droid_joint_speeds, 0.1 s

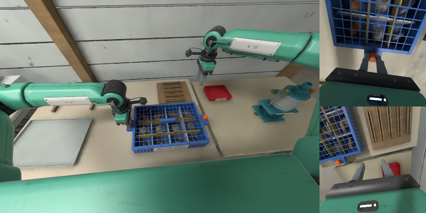R joints 109 49 -107 101 -79 85 -37, 588 -272 197, 0 -1 -100, 100 -6 0, 50. L joints 86 40 -93 131 -96 87 -2, 407 123 104, 1 0 -100, -100 5 -1, 23. Torso joints 591. Base. Camera 127 -7 576, 61 -6 -79, -9 -100 0

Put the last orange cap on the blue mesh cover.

[-0.01, 0.00, -0.01, 0.01, -0.01, -0.01, 0.00, 0.54, 0.09, -0.01, -0.19, -0.01, -0.03, -0.14, 0.02, 0.88, 0.008, 0.000, 0.000, 0.00]
